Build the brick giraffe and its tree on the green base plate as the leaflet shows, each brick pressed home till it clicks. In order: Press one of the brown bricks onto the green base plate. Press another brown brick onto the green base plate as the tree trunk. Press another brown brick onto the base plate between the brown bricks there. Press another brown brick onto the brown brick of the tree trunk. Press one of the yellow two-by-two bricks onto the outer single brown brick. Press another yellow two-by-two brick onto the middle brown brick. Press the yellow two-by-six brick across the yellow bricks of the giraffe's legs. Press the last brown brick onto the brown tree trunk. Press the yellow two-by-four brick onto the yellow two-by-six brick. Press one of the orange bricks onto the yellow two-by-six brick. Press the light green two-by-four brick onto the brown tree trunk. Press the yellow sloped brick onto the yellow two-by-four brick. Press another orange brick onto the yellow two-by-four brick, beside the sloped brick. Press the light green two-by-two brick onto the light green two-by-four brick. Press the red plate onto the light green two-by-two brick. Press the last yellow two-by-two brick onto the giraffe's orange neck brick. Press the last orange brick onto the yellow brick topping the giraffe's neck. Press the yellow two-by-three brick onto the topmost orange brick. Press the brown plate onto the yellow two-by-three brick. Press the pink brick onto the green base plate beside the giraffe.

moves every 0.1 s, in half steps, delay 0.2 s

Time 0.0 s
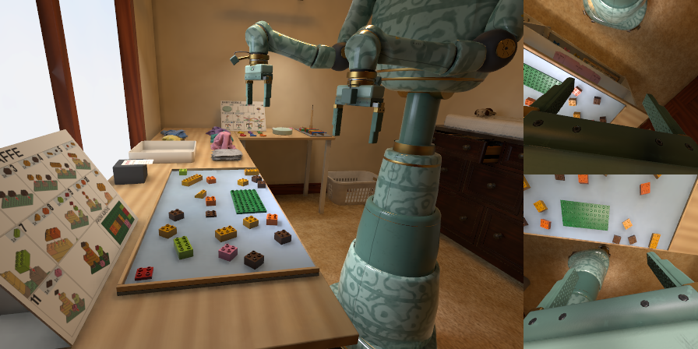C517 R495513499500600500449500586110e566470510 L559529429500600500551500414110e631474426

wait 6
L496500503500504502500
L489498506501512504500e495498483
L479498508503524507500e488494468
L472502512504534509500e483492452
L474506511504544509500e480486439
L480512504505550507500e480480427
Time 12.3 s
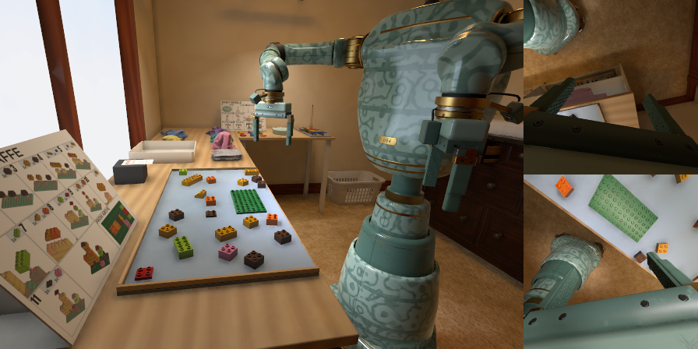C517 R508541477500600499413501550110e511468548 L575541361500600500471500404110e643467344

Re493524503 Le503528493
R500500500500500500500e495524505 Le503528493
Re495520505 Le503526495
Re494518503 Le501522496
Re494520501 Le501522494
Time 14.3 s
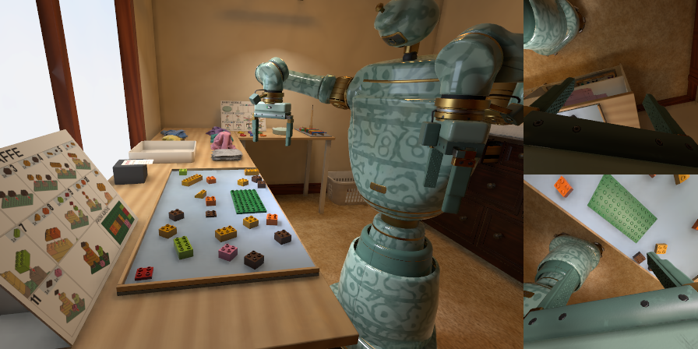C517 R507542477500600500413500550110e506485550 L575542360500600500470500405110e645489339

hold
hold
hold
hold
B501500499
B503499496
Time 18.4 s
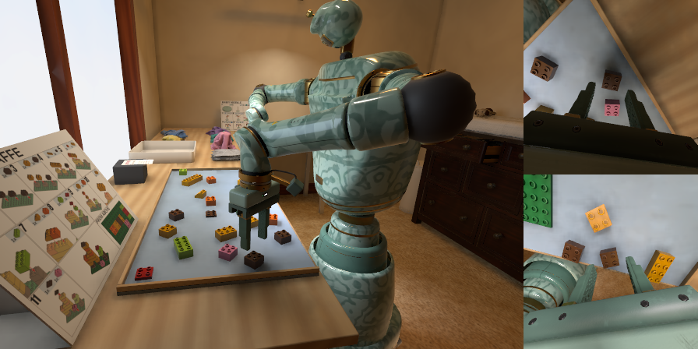C517 R495582525499600500437500577048e500507595 L497582383500600500439500421048e555505345

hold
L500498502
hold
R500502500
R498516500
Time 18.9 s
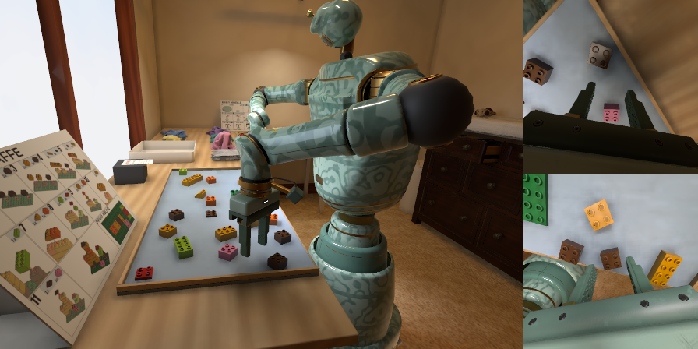C517 R495583525499600500437500577048e500507595 L497583383500600500439500421048e555505345

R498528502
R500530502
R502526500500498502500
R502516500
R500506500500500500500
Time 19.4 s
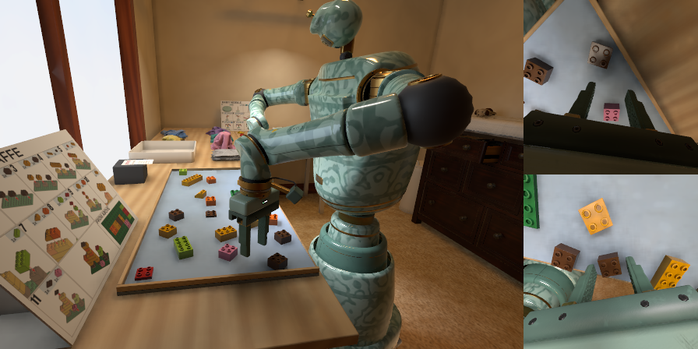C517 R495589525499600500436499577048e500511594 L497583383500600500439500421048e555505345

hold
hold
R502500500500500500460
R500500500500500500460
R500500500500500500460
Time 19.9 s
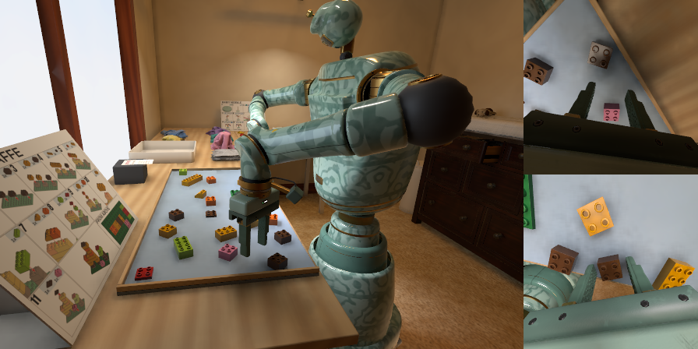C517 R495590525499600500436499577043e500511593 L497583383500600500439500421048e555505345

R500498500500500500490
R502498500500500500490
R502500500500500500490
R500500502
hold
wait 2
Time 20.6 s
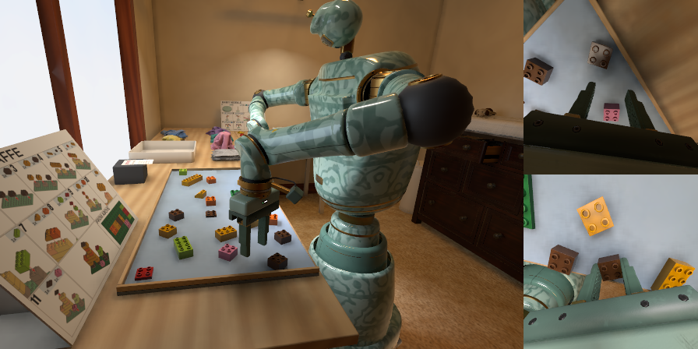C517 R495590525499600500436499577030e500511593 L497583383500600500439500421048e555505345

hold
R496474480498508500500 L532492496500506500493
R492448459494516501500 L560488493500510500491
R486440438492524502500 L562498492500510500500
R481448422492530502500 L548510495502510498500
R475464411490532502500 L526510497
R474482405491532504500
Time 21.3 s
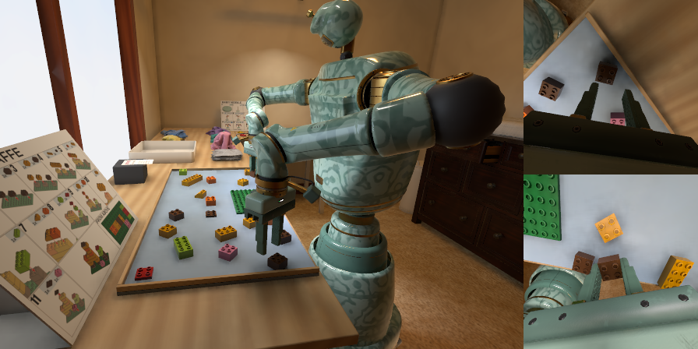C517 R493580515498600496448502585030e492506585 L508583381500600500434500425039e566505343

R476504407491530504500
R479526412491528504500
R483538434491524506500
R488538460493518505500
R495526483496510503500
